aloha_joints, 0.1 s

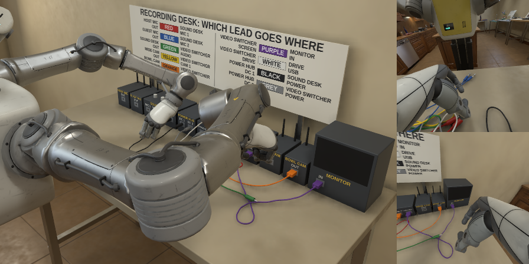R joints 124 119 -120 122 -106 55 -99, 500 -444 1091, 27 33 -91, 76 -64 0, 10, tips 17 32 122, 18 69 124, 7 47 80, -11 43 71. L joints 96 21 -112 53 -38 104 66, 557 48 956, -14 41 -90, 95 32 0, 7, tips 17 -34 123, 18 -68 124, 7 -46 80, -10 -43 72. Torso joints 701. Base. Camera -238 -936 1609, 65 60 -45, 68 -73 0
[1.675, 0.375, -1.948, 0.931, -0.658, 1.808, 1.161, 0.07, 0.017, -0.034, 0.123, 0.018, -0.068, 0.124, 0.007, -0.046, 0.080, -0.010, -0.043, 0.072, 2.172, 2.075, -2.089, 2.137, -1.843, 0.966, -1.731, 0.10, 0.017, 0.032, 0.122, 0.018, 0.069, 0.124, 0.007, 0.047, 0.080, -0.011, 0.043, 0.071, 0.701, 0.000, 0.000, 0.000]

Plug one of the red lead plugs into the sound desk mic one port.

[1.606, 0.343, -1.946, 0.796, -0.586, 1.771, 1.258, 0.07, 0.017, -0.033, 0.123, 0.018, -0.067, 0.123, 0.007, -0.047, 0.080, -0.010, -0.043, 0.072, 2.172, 2.075, -2.089, 2.137, -1.842, 0.966, -1.732, 0.09, 0.017, 0.032, 0.122, 0.018, 0.069, 0.124, 0.007, 0.047, 0.080, -0.011, 0.043, 0.072, 0.701, 0.000, 0.000, 0.000]
